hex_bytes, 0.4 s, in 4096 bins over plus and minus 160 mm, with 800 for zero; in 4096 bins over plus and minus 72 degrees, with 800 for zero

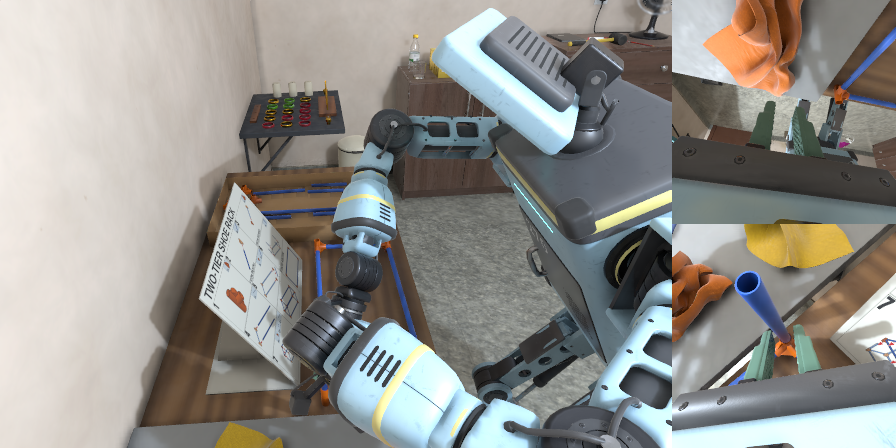R -42 698 527, -33 72 -61, -88 0 47, 24. L 67 600 380, 49 87 3, -4 0 100, 22. Base. Camera 770, -2 55 83, 100 3 0

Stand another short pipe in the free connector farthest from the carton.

8127FF774802808802C88800800800800800800CCA800800800
